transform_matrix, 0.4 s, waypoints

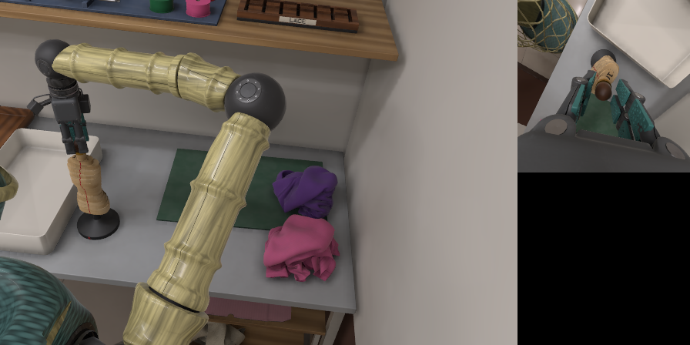R 614 124 322, 0 0 -100, 93 38 0, 37. Base. Camera -204 -415 1058, 74 6 -67, 15 -99 8
matrix: -0.379 0.925 -0.001 0.614 0.925 0.379 0.004 0.124 0.004 0.001 -1.000 0.322; gripper: 0.037
base: 0.000 0.000 0.000

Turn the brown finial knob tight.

matrix: -0.955 0.295 0.002 0.614 0.295 0.955 -0.002 0.123 -0.002 -0.001 -1.000 0.322
